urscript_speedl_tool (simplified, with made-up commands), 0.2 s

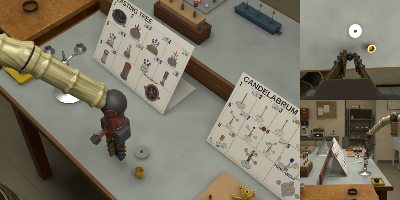R -96 1307 804, 1 100 1, 70 0 -71, 22. Camera 1382, 1 78 62, 100 -1 0

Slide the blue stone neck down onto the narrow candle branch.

speedl(in_tool([0.002, -0.006, -0.234, 0.00, 0.00, 0.00]), a=5)
rq_move(232)
